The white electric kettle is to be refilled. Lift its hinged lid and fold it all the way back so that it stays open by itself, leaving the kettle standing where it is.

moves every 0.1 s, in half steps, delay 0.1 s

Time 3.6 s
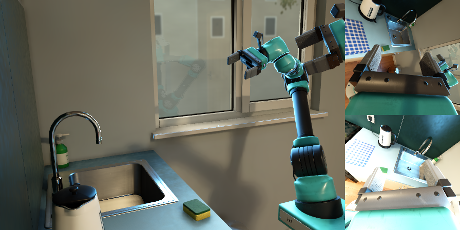C512 R558520552414533460449450570094 L579507449414538535507442581094

hold
R493504495501502498500
R483508484503502497500
R466516468508504492500
R449526452509508489500
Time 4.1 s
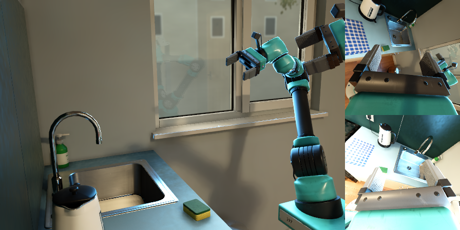C512 R555521549414535462448450570094 L579507449414538535507442581094

R435532439511508485500
R428534434509508484500
R428536434508508486500
R427536431507508488500
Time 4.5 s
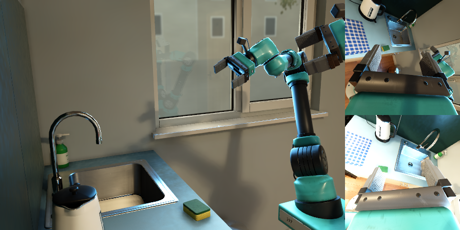C512 R539529534417548471447451569094 L579507449414538535507442581094

R428534434505508489500
R428534434503506488500
R427534433502506490500
R427534433501506492500
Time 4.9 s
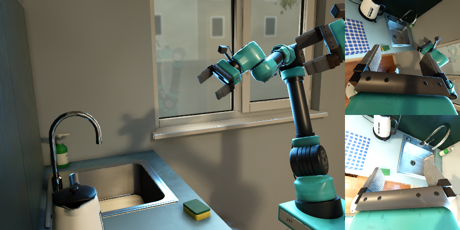C512 R525536521420556476446453570094 L579507449414538535507442581094

R428534434499506493500
R428534434499506493500
R428534434497508492500
R426534435496508494500
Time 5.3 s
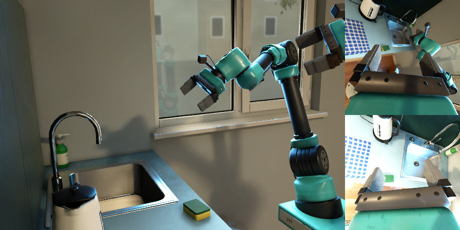C512 R509544507423561480447457573094 L579507449414538535507442581094

R425536437495506496500
R426536435493506497500
R426534435491508496500
R425534437491508496500
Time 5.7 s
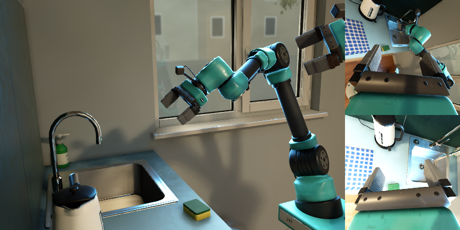C512 R493552492424563481450462578094 L579507449414538535507442581094

R425534437490508498500
R424534439489510500500
R422536438487510501500
R424536439487510501500
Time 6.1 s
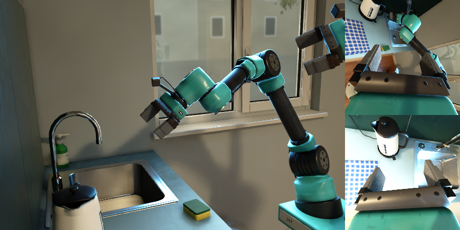C512 R476559479425563482455470584094 L579507449414538535507442581094

R422536440485510500500
R423536442484510502500
R419536445481510503500
R421536446481512505500
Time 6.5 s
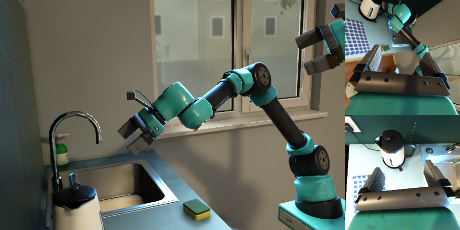C512 R456569464423561480462482591094 L579507449414538535507442581094

R418538447478514506500
R417540451475514507500
R420538458473514506500
R431532468475512507500
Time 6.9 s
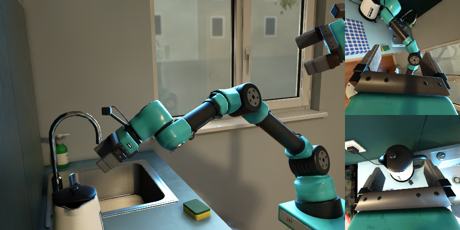C512 R441577454419555479471495596094 L579507449414538535507442581094

R449524478481510505500
R468516488488508503500
R485504494492504503500
R492502499
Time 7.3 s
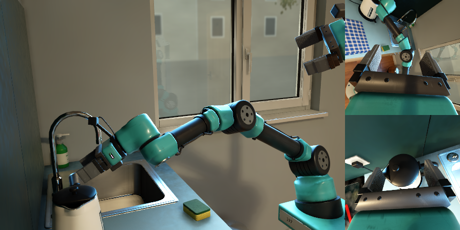C512 R431582450416550478478506597094 L579507449414538535507442581094

hold
hold
R500502500
R494510499
R486518498
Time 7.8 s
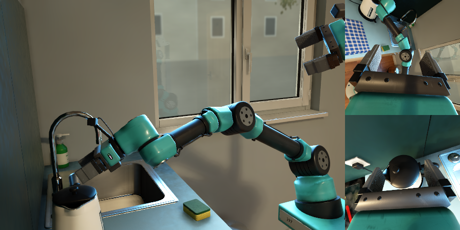C512 R430582450416550478478507597094 L579507449414538535507442581094

R477530497
R473538497
R475538498
R482530496
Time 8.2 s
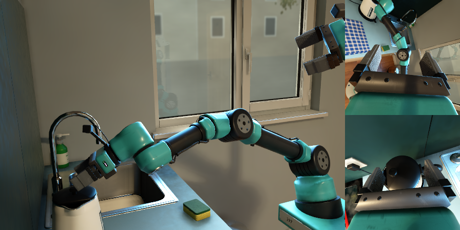C512 R426588450416550478478507597094 L579507449414538535507442581094

R490522498
R495514498
hold
hold
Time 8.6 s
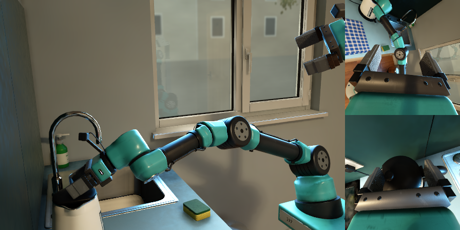C512 R423592449416549477478508597094 L579507449414538535507442581094

hold
hold
R499506502503500499478
hold
hold
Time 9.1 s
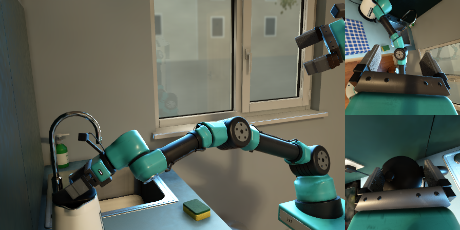C512 R423592449416549477478508597092 L579507449414538535507442581094

hold
hold
hold
R500506500500500500500
R500502500495500498500
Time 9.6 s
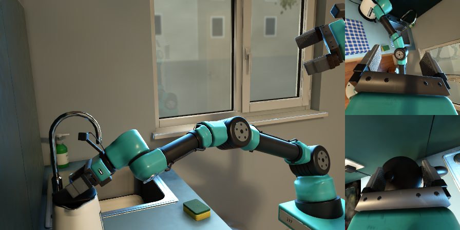C512 R423592449416549477478509597084 L579507449414538535507442581094

R499496502486500496500
R498492504476500494500
R498490505473500492500
R498492505473500492500
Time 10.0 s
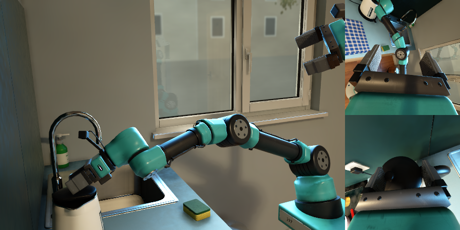C512 R423591450418549471479521595084 L579507449414538535507442581094

R499492508469500491500
R498492510465500491500
R498492510465500489500
R498494510467500490500
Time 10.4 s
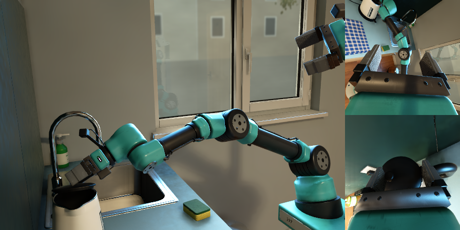C512 R423588451421545459481544587084 L579507449414538535507442581094

R498496510469500491500
R498498510473500492500
R497500507481500494500
hold
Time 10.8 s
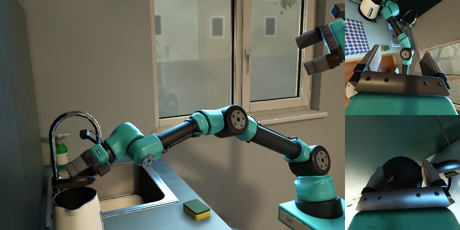C512 R422587453423540450484563576084 L579507449414538535507442581094

R499504502498500499500
hold
hold
hold
R500504500501500498509
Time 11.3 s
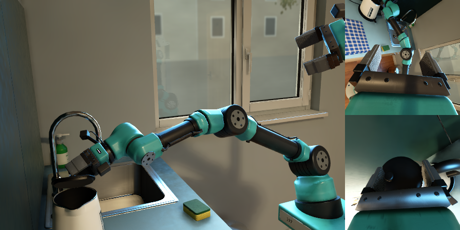C512 R422587454424539449484565574084 L579507449414538535507442581094

hold
R498502504
R498496510498500499500
R496490520495502498500
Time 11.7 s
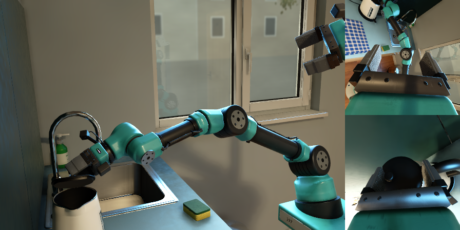C512 R422587454424540449484566574085 L579507449414538535507442581094

R492484527489502495500
R492486534484502491500
R493490536482504486500
R494496534481504483500
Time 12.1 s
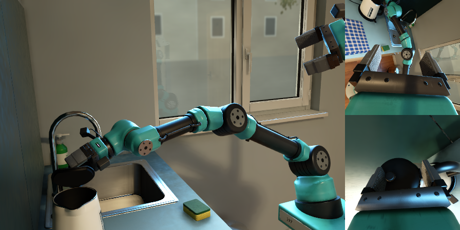C512 R421584459425538446488572568084 L579507449414538535507442581094

R493500530478504481500
R494504528475504482500
R497506523476502485500
R497506516481500488500
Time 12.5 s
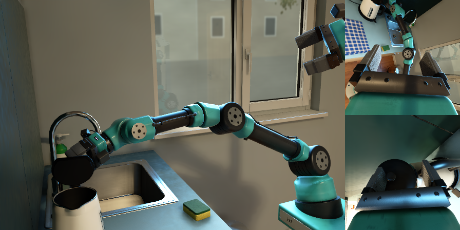C512 R419583465428538442500584554083 L579507449414538535507442581094

R498504510486500492500
R498502504492500494500
R498502504
R499502502500500500500
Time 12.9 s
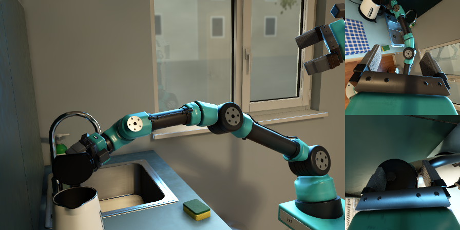C512 R419584468430536438506589544084 L579507449414538535507442581094

hold
hold
R501500498
R501496498
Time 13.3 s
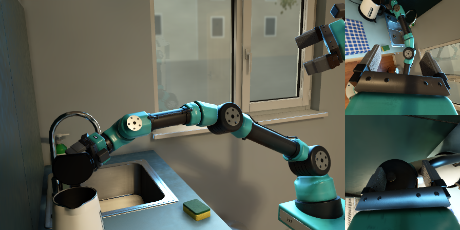C512 R419584468430535438506590544084 L579507449414538535507442581094

R507490505
R512484516501500498500
R521472531
R525466542501500498500
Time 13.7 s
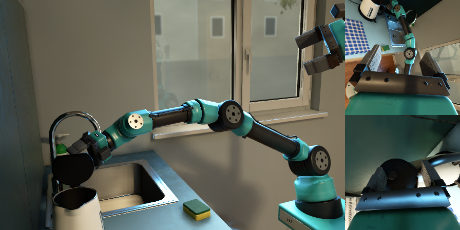C512 R420582469430536438507589544083 L579507449414538535507442581094

R529458548502498496500
R530462546
R530462546
R527466542503500497500
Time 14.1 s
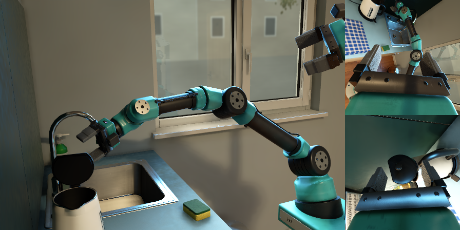C512 R427574479432538438508589545083 L579507449414538535508442581094

R519474532
R512484518
R505494509
hold
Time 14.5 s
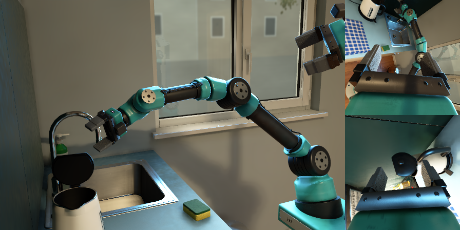C512 R431568486432539438509588546083 L579507449414538535507442581094

hold
hold
hold
hold
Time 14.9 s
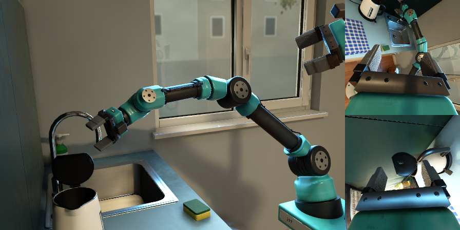C512 R431568486432539438509588546083 L579507449414538535507442581094

hold
hold
hold
hold
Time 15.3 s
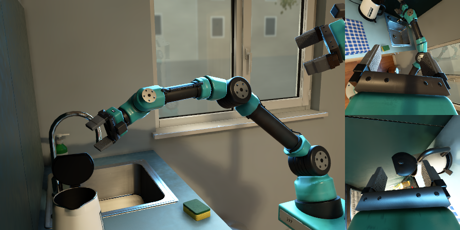C512 R431568486432539438509588546083 L579507449414538535507442581094

hold
hold
hold
hold
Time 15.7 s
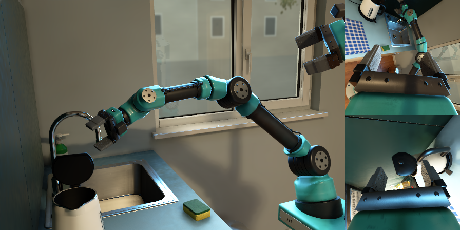C512 R431568486432539438509588546083 L579507449414538535507442581094

done
